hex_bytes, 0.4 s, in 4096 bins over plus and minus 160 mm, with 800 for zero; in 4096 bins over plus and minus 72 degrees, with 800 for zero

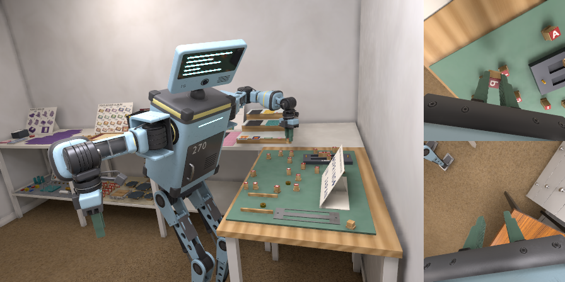R -354 421 693, 1 100 0, 34 0 -94, 36. L 393 531 1636, -3 100 -5, 50 -3 -86, 19. Base. Camera 633, -3 29 96, 99 11 0

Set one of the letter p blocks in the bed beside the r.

800800800800800800ACBA7AD728117D07C5A8BFFF800800800
